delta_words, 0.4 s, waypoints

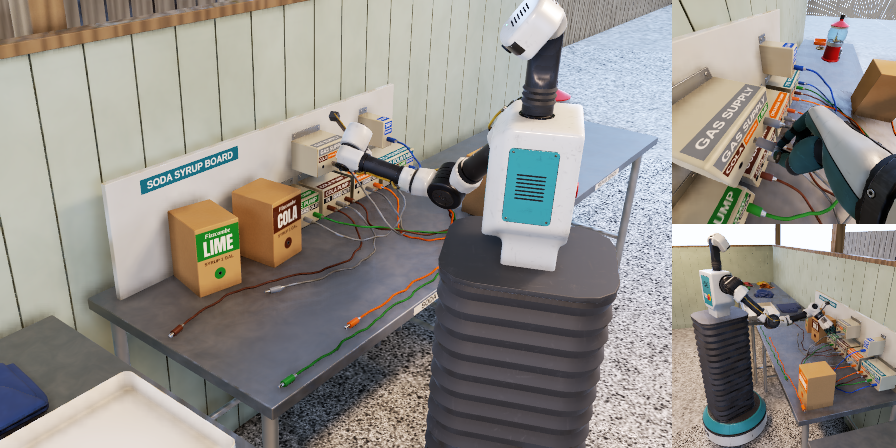R 36 852 2126, -44 82 37, 64 0 77, 0, tips 16 36 124, 17 54 125, 6 44 71, -10 40 62, -21 40 56. Base. Camera 1053, 0 44 90, 100 -1 0

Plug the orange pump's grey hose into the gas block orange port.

R left 1 up 2 tipaway 0t501513495i502486494m500500494r500501495l500501496 B500500500
